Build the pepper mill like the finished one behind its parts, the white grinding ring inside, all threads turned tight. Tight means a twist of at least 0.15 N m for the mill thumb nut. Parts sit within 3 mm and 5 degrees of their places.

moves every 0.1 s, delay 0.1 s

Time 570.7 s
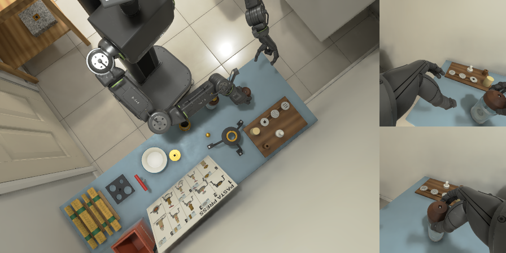C584 R571778319541585534563500422047t513509605i520569606m505568605r492536547l482535543e474742281 L591763354487572432402500518062t513498605i520423605m505424605r492466555l482468550e551724460

hold
hold
Rt501523496i499488499m500490498
Rt501522497i499489499
Rt501520497m500491498
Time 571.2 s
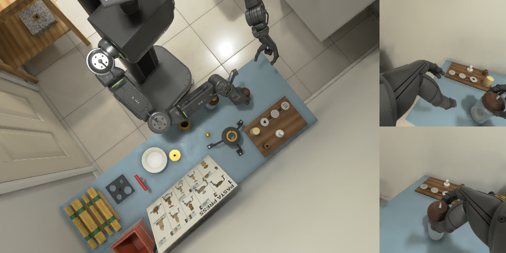C584 R571781319542584534563500422047t513509604i520569605m505568605r492536547l482535543e473743282 L591763354487572432402500519062t513498605i520423605m505424605r492466555l482468550e551724460

Rt500510499i499495499m500495499 Lt500495500i500506500m500506500
Rt500501500i499500500m500499500 L499498500t500489500i500511500m500511500
R499499500t500499500i500501500m500501500 Lt500488500i500512500m500512500
Rt500499500i500502500m500502500 Lt500498500i500502500m500501500
R495497497t500499500i500502500m500502500 L495497496502501499500t500490499i500505500m500505499r500500499l500500499
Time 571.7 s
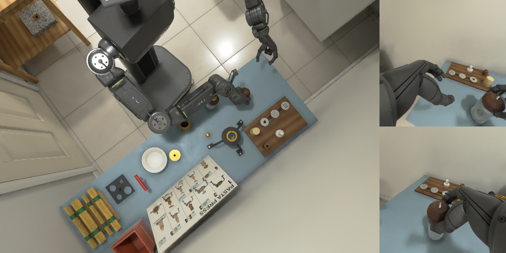C584 R571781319541585534563500422050t513507604i520570605m505569605r492536547l482535543e473743282 L591763354487572432402500519041t513488605i520434605m505434605r492466555l482468550e551724460

R488494492t500498500i500503500m500503500e492495490 L488495490505502498500t499500500i500503500m500502500r500500501l500499500
R480490484t500494500i500507500m500506500r500498502l500498502e484493482 L478492480509504496500t500496500m500504500
R472486477t500495500i500505500r500499502l500499502e475491475 L467488470514506495500t500489498i500506499m500505499r500500499l501500500
R465481470502499499500t500497500m500504500r500498505l501498504e465490469 L458485461518508493500t502474493i499513497m500512496r500500497l500500498
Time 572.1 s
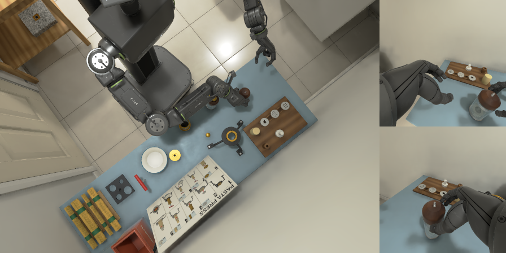C584 R568779316541585534563500422059t513503604i520575605m505574605r492535548l481534544e471742279 L587762350487576436402501521035t513485605i520437605m505437605r492466556l482467550e552725458

R461478464503497498500r500500504e456488466 L452484454520509492500t500497500i500502500m500502500r500500499l500501500e529517439
R458475459504496497500r500499503l500500502e448487465 L449484449521510492500t500509502i500495501m500496502r500500501l500500501e530510425
R456474455504495496500r500500502l500500501e441485466 L447484445522510492500t499515503e530492414
R454473452505494495500t500501500l500500501e436484469 L446486443521510492500e526462408
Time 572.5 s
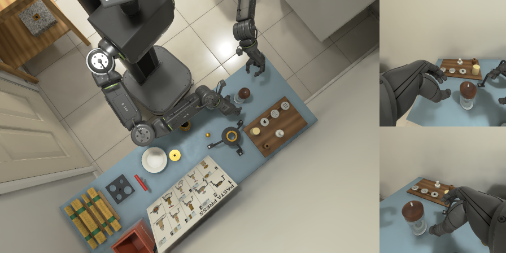C584 R556773305542583537565501424062t513501604i520577605m505577605r492534552l482533547e459739269 L573758336488589455405502531026t513479604i519440605m505439605r492466555l482467550e561730442

R453475451505494495500r500500502e432483473 L447489442521509492500m500499500e518435405
R452477450506494494500l500500501e430483479 L450492443519508491500e505423404
R452480449506494494500l500500501e430482485 L454495443518507491500e491426405
R452484449506494494500r500500501l500500501e432481490 L457499442515506493500e478436407
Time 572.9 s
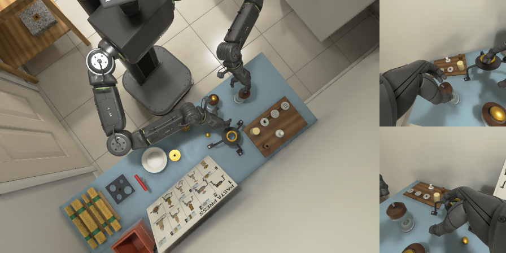C584 R542765289544578544570501428062t513502604i520577605m505577605r492534554l482533548e438734259 L557755318491597477409502541033t513483604i519438605m505438605r492466555l482467550e568716412

R452486448506494494500 L459504440513505494500e466446410
R452489448505494494500l501500501 L461509439510504495500e457455415
R452492447505494494500 L463513438508503496500e453472421
R452495447505495495500 L466519441506503497500e454493428
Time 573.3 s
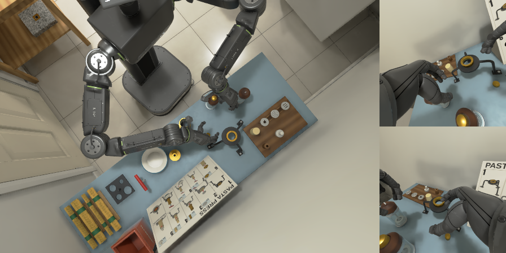C584 R527761273545572552575502433062t513502604i520577605m505577605r492534555l482533550e417728257 L544757299497600492411501546033t513483604i519438605m505438605r492466555l482467550e560697383

R452498447506495495500 L468527445505503498500e458512437
R454500449505495494500 L472536453504503498500e464528447
R456502451505495494500 L476544461e472544458
R461503458504495494500 L481550471502502499500e480558469
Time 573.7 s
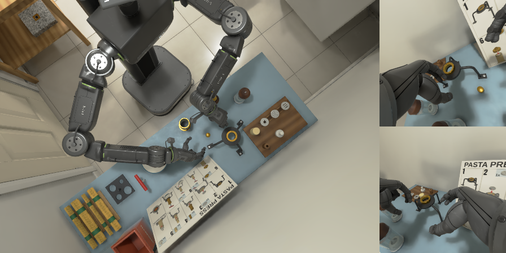C584 R512761256546566559578502438062t513502604i520577605m505577605r492534555l482533550e402725259 L535766281499600499412500548033t513483604i519438605m505438605r492466555l482467550e546697362

R469502468503496496500 L486554480e487564479
R479501479502497497500 L491557488e489565487
L495557493e491565495
L496553497e490560498
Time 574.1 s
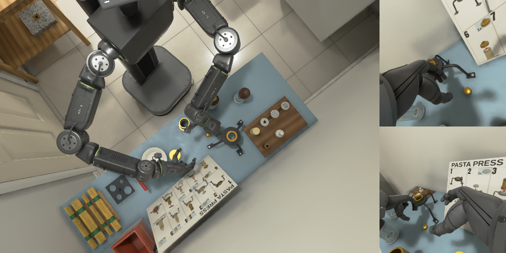C584 R503762245546562564581501441062t513502604i520577605m505577605r492534555l482533550e396726261 L531782274500600501413500549033t513483604i519438605m505438605r492466555l482467550e541715354

L498545499e491553502
L498533500e492538502
L499519501
hold
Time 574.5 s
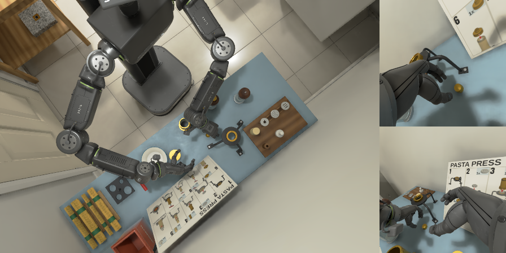C584 R502762244546562564581500441062t513502604i520577605m505577605r492534555l482533550e395726261 L530796273500600500413500549033t513483604i519438605m505438605r492466555l482467550e538731353

L500503502
hold
hold
hold
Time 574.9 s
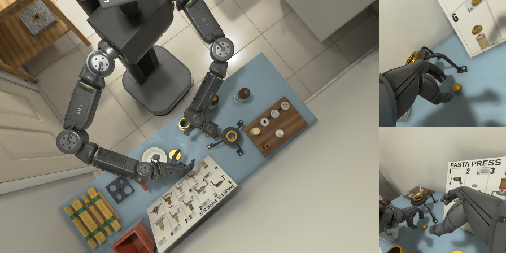C584 R502762245546562564581500441062t513502604i520577605m505577605r492534555l482533550e395726261 L530797273500600500413500549033t513483604i519438605m505438605r492466555l482467550e538733354

hold
hold
R500499502 L500499502
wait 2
R500499502 L501508499e495511500
L502516497e490520499
L502524496e486527499
L501526496e484528499
